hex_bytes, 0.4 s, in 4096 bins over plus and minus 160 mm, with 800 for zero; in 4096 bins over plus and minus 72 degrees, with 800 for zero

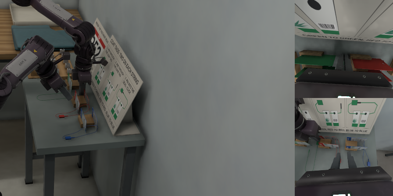R -187 935 1593, 51 82 27, 47 0 -89, 21. L -150 1037 1782, 0 100 0, 31 0 -95, 3. Base. Camera 1050, 6 50 87, 99 -12 0

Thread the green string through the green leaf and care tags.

8007FB7FF800800800CEE63D7FE7F6800800800F0C800800800
